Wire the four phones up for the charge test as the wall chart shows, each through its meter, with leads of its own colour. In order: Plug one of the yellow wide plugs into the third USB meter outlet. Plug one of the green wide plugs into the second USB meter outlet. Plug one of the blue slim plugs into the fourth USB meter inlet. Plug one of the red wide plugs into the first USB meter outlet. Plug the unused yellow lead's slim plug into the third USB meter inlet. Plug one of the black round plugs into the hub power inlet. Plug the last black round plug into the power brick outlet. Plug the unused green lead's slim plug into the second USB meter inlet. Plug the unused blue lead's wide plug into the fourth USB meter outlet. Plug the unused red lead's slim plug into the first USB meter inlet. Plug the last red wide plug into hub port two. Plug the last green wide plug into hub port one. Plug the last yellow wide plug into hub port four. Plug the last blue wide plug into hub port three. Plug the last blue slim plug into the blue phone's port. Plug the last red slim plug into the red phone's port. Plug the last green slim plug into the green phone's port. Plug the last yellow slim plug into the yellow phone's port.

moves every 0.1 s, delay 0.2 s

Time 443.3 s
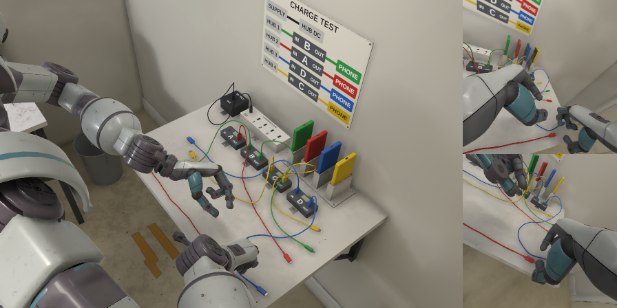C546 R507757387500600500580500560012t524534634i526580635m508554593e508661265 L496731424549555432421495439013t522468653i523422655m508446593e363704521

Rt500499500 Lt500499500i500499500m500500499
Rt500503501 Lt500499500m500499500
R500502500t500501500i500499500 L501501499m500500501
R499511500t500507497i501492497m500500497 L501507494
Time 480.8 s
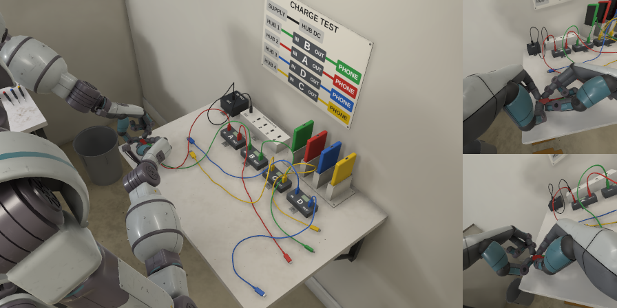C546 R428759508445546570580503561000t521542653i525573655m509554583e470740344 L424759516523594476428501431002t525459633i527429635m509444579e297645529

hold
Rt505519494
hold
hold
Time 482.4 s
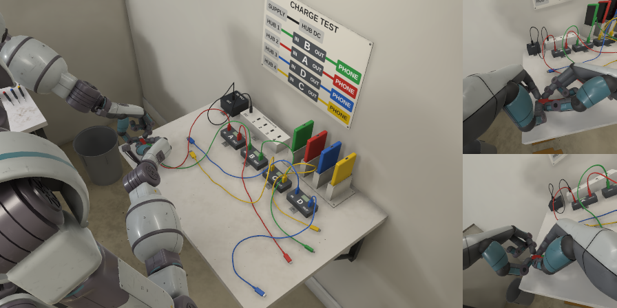C546 R428759508445546570579503561001t525542654i525572655m509554582e470740344 L424759516523594476428501431005t524461633i527426636m509444579e297645529

Lt500505500m500501509
Li500499499m500500507
hold
Lm500500503
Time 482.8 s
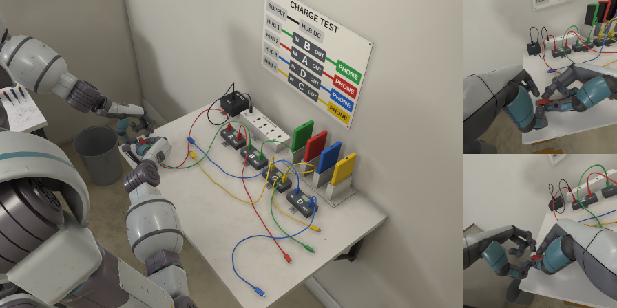C546 R428759508445546570579503561001t525542654i525572655m509554582e470740344 L424759516523594476428501431015t524468634i526418636m509446588e297645529

L500499500t501500500
hold
hold
L497494503498500498500t500499500
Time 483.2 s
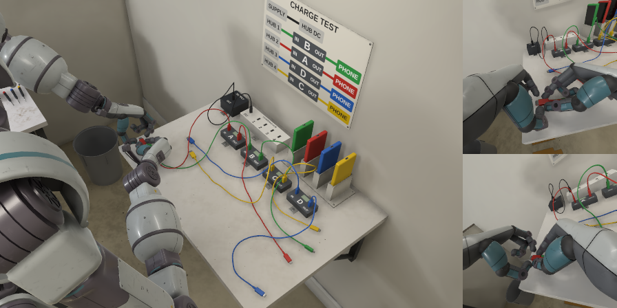C546 R428759508445546570579503561001t525542654i525572655m509554582e470740344 L424759516523594476428501431016t524469633i526418635m509446593e297645529

L492485508495500495500
L485478516492500493500t500499500
L478478523491500491500t500498500
L480484522492500492500t500498500
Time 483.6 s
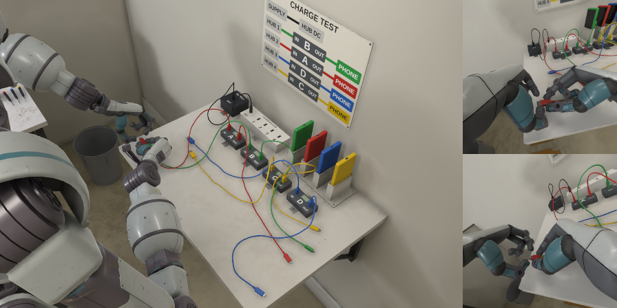C546 R428759508445546570579503561001t525542654i525572655m509554582e470740344 L423756517526593473427501431015t524468633i526418635m509446593e295642528

L489493512
L498498503
L501500500
hold
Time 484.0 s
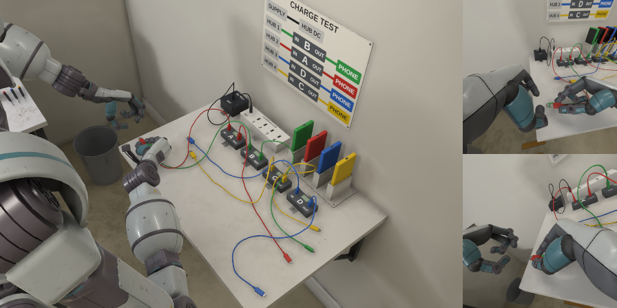C546 R428759508445546570579503561001t525542654i525572655m509554582e470740344 L416749524535587465427501431013t524466633i526418635m509446593e287634524

hold
hold
hold
R509483497496500496500
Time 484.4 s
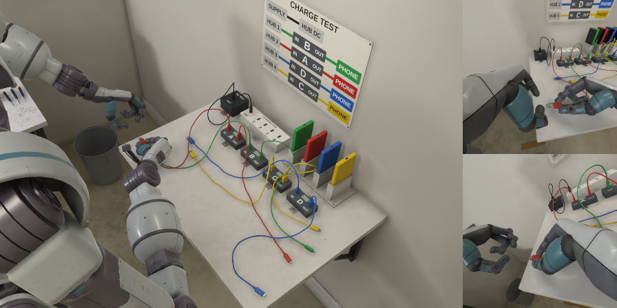C546 R428759508445546570579503561001t525542654i525572655m509554582e470740344 L416749524535587464427501431013t524466633i526418635m509446593e287634524

R518465493491499493500e543478513
R525451491487498490500e557467520
R525451490485498489500e556463525
R526448490485498488500e552461529
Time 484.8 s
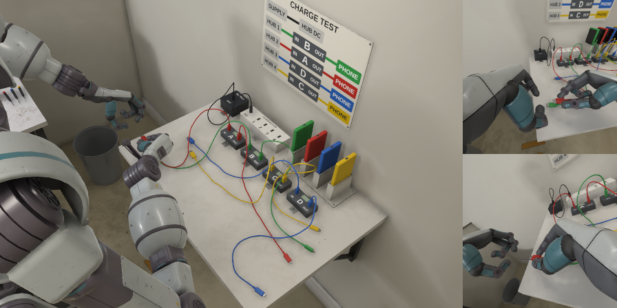C546 R433750506448554566579502561001t526542654i525572655m509554582e483733348 L416749524535587465427501431013t524466633i526418635m509446593e287634524

R527450492485498488500e548458531
R533458497484497487500
R540466504484497487500
R547480512484498488500e533457535
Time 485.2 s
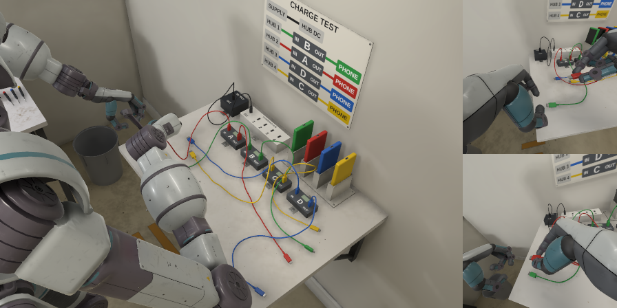C546 R443733502456571555579502561001t526542654i525572655m509554582e497722356 L416749524535587464427501431013t524466633i526418635m509446593e287634524

R551490519484498488500e528459534
R552495522484498488500e522460533
R552496523485499488500e517462532
R551497522486499488500e514464531
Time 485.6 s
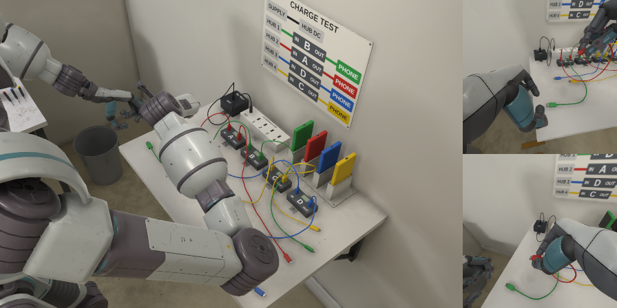C546 R461725505468587537578502563001t526542654i525572655m509554582e511705369 L416749524535587464427501431013t524466633i526418635m509446593e287634524

R551499522486499488500e511466530
R552498523486499488500e507466531
R552498523486499488500e504467532 L501498502501500500500
R551499522486498488500e501469532 L506492507506502498500
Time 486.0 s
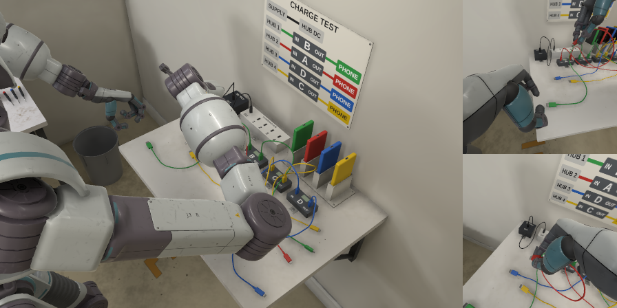C546 R486724515485598514577503564001t526542654i525572655m509554582e517687385 L416749524535587464427501431013t524466633i526418635m509446593e287634524

R551500522486498488500e499470533 L513482513512503496500
R551499522487499488500e495470534 L518476519516504495500
R551500522487499488500e491472535 L520477521518505495500
R550501523487499487500e487474537 L522480522519505494500
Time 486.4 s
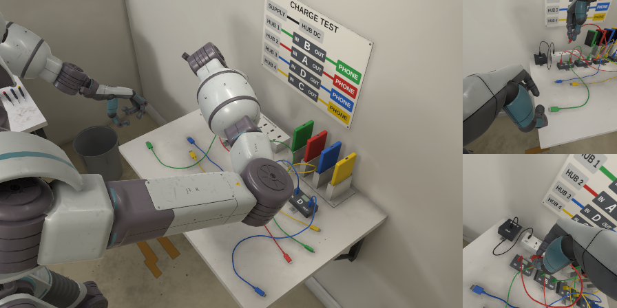C546 R505724522498600496576504565001t526542654i525572655m509554582e517677395 L418746527536589471426508433013t524466633i526418635m509446593e287634524

R548506522486498487500e482478538 L524485523519505494500
R536520518486498487500e477488538 L526491524519505494500
R524533513487498487500e472498535 L528495526519505494500
R510545507489499488500e470510529 L529499525518505493500
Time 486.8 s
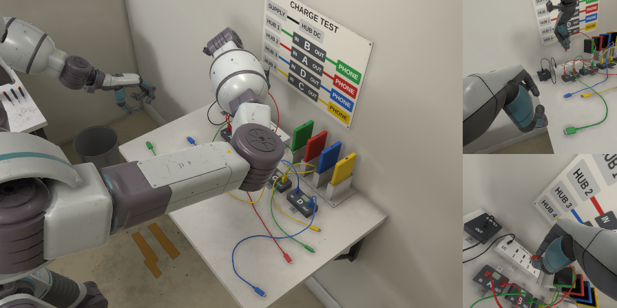C546 R529725531516595474575505566001t526542654i525572655m509554582e510665414 L429737538542591494423532445013t524466633i526418635m509446593e290636526

R502545504491499490500e472515523 L529500526518505493500
R498538501e480515513 L526501523517504494500e522515511
R498527500e489512505 L522501519515503495500
R500512499e496506500 L515498512510502497500
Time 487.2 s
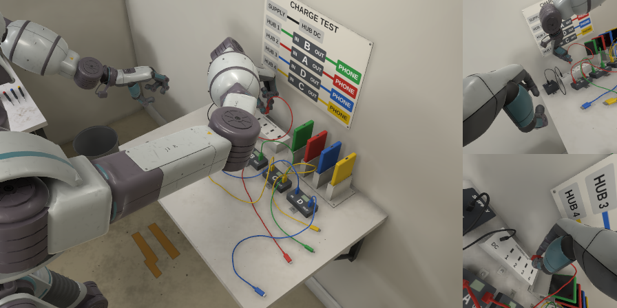C546 R534739533528587461575505566001t526542654i525572655m509554582e500668423 L439736548549586511423549460013t524466633i526418635m509446593e296641529

R498507499500499500500e498504500
hold
R499499501
hold
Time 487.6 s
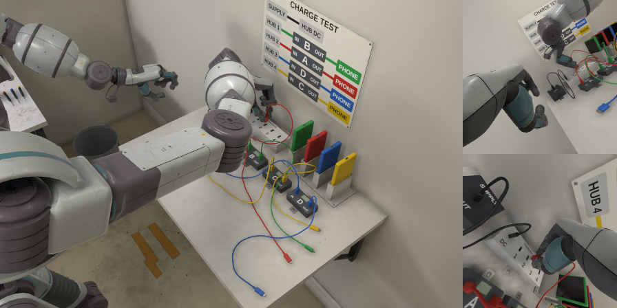C546 R534746533530586459575505566001t526542654i525572655m509554582e497671424 L446736554553582522424557470013t524466633i526418635m509446593e301645532

hold
hold
hold
hold
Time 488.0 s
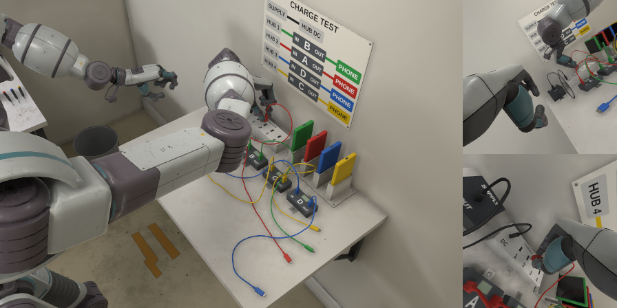C546 R534746533531586460575505566001t526542654i525572655m509554582e497671425 L445736554553582522424557470013t524466633i526418635m509446593e301645532

R501502500501500502500
R502504501501500504500
R502505500
R500504500
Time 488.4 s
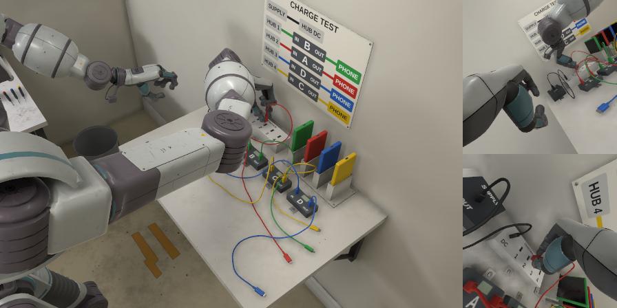C546 R534747533528587460574506566001t526542654i525572655m509554582e497671424 L445736554553582522424557470013t524466633i526418635m509446593e301645532

hold
R499502499
R498501499
R498501498
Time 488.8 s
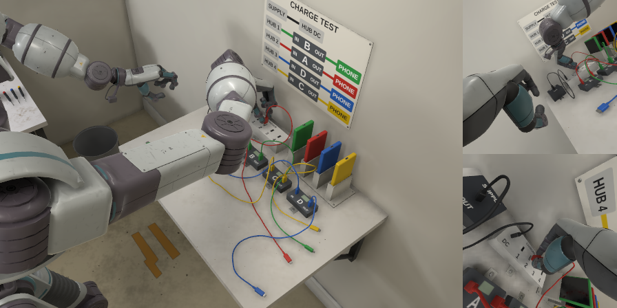C546 R534748533528588460574507566001t526542654i525572655m509554582e497672424 L445736554553582522424557470013t524466633i526418635m509446593e301645532

R498501498
R498501498500499501500
R498501499500497501500
R499501499500495501500
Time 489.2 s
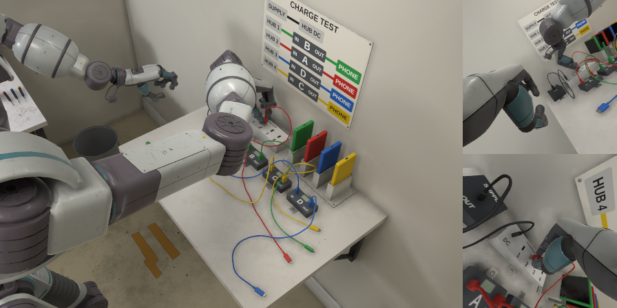C546 R533748532528588461574506567001t526542654i525572655m509554582e498672423 L446736554553582522424557470013t524466633i526418635m509446593e301645532

R500502500500496500500
R502502501500499500500 L500499500
R503503502499505500500
R502503502499509501500
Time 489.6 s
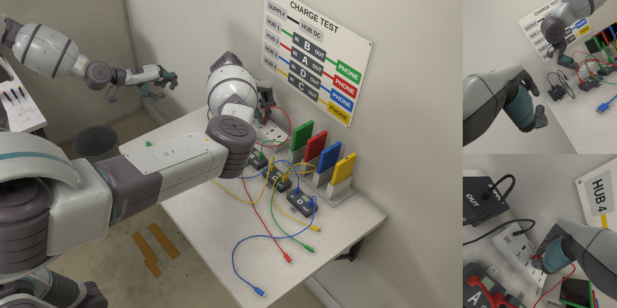C546 R533748532530588462571506570001t526542654i525572655m509554582e500672422 L446736554553582522424557470013t524466633i526418635m509446593e301645532

R500503501500505500500
R500503500500499500500
R500503498500497500500
R500502499
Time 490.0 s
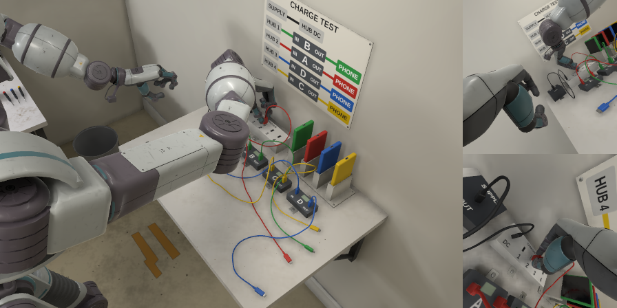C546 R533749533527588460575507566001t526542654i525572655m509554582e497673424 L445736554553582522424557470013t524466633i526418635m509446593e301645532

hold
hold
hold
hold
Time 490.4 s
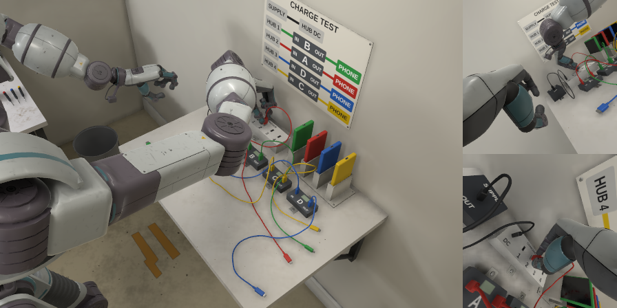C546 R533749533527588461574507567001t526542654i525572655m509554582e497673424 L445736554553582522424557470013t524466633i526418635m509446593e301645532

hold
hold
hold
R500503500500501500500t501520494
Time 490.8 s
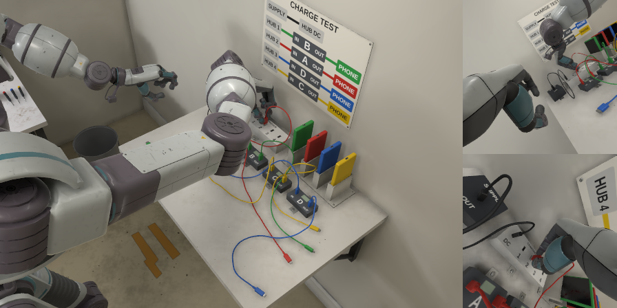C546 R533749533527588461574507567001t526542654i525572655m509554582e497673424 L445736554553582522424557470013t524466633i526418635m509446593e301645532

R501503500500502500500t500520493
R501503500500504500500t499520493
R501504500500504500500
R499505500500503500500
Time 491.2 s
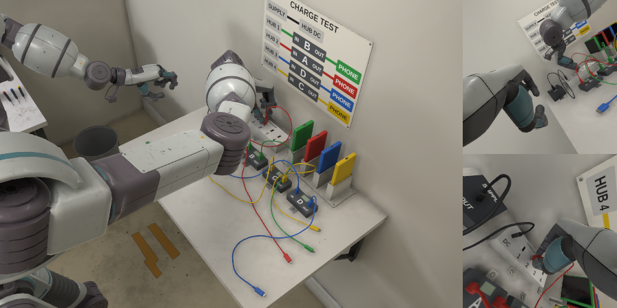C546 R534749533526588460576507565001t523542653i525572655m509554582e496673425 L445736554553582522424557470013t524466633i526418635m509446593e301645532

R499505499
R498506498
hold
R498506498
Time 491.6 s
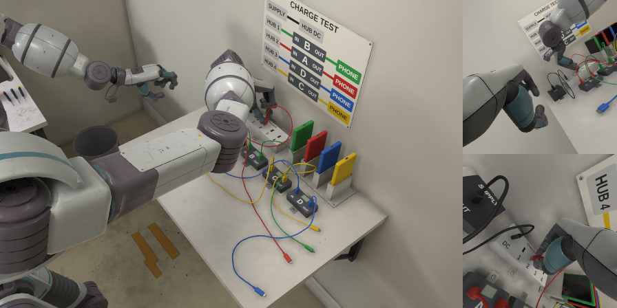C546 R534749533526588460578506563000t522542653i525572655m509554582e495673426 L445736554553582522424557470013t524466633i526418635m509446593e301645532

R499506498
hold
hold
hold
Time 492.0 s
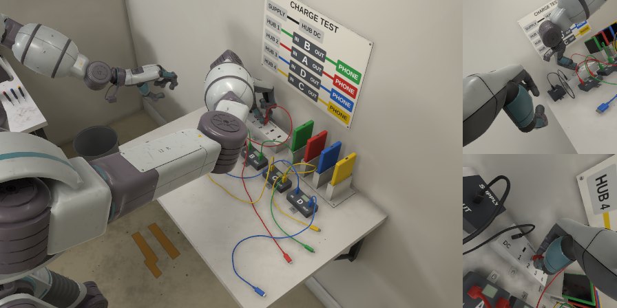C546 R533749533526588460578506563000t522543653i524573655m509554582e495673426 L445736554553582522424557470013t524466633i526418635m509446593e301645532

R499505498499501501500
R499504498499502501500
R499504499499505501500
R499504499499507501500
R498505499500502501500
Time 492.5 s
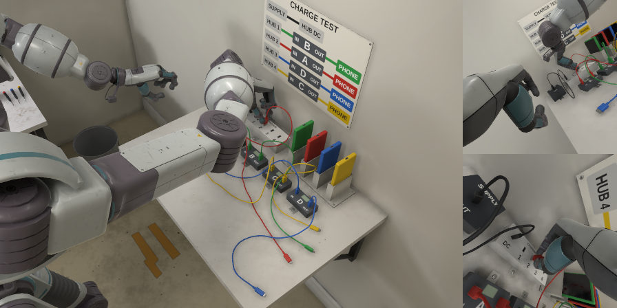C546 R533749533525588459579506561000t522543653i524573655m509554582e494673426 L445736554553582522424557470013t524466633i526418635m509446593e301645532

R498505498500495500500
R499505497499491500500
R498505497499491501500e512500490
R499505498500498501500
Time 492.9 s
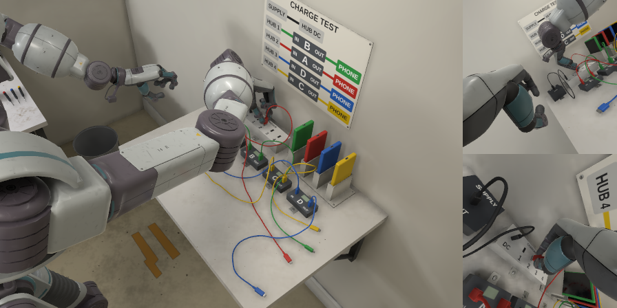C546 R533749533526588460578506563000t522543653i524573655m509554582e495673426 L445736554553582522424557470013t524466633i526418635m509446593e301645532

R499505498500504501500
R497506499499505501500
hold
hold
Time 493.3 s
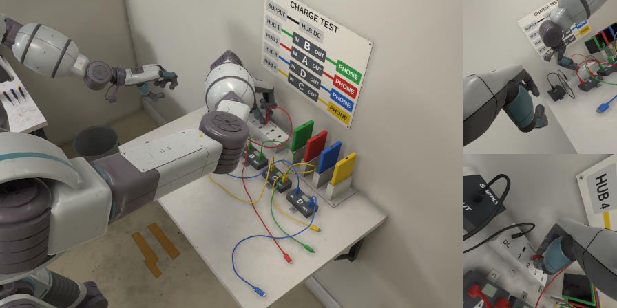C546 R533749533526588460578506562000t522543653i524573655m509554582e496673425 L445736554553582522424557470013t524466633i526418635m509446593e301645532

R499506497
hold
hold
hold
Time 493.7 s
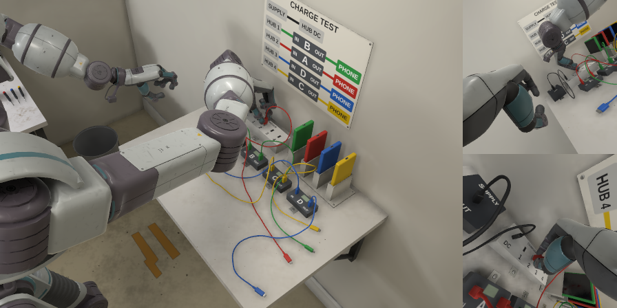C546 R533749533525588459579506562000t522543653i524573655m509554582e495673426 L445736554553582522424557470013t524466633i526418635m509446593e301645532

hold
hold
Rt502512498
Rt505526491
